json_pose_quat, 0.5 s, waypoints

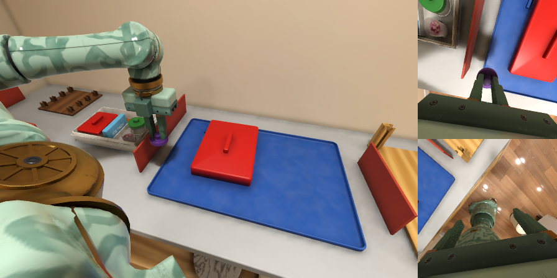R 383 -152 293, 0 0 -100, 0 -100 0, 110. L 296 469 135, 0 -2 -100, 61 -79 2, 18. Base. Head 52 40. Camera 145 67 460, 48 60 -64, 78 -62 0
{"right": {"position": [0.383, -0.152, 0.293], "rotation": [0.000, -1.000, 0.000, 0.001], "gripper": 0.110}, "left": {"position": [0.296, 0.469, 0.135], "rotation": [0.010, 0.947, 0.322, -0.002], "gripper": 0.018}, "base": [0.000, 0.000, 0.000], "head": [0.899, 0.700]}

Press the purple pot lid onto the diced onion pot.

{"right": {"rotation": [0.000, -1.000, 0.000, 0.000]}, "left": {"position": [0.260, 0.635, 0.121], "rotation": [0.005, 0.947, 0.322, 0.001], "gripper": 0.000}}
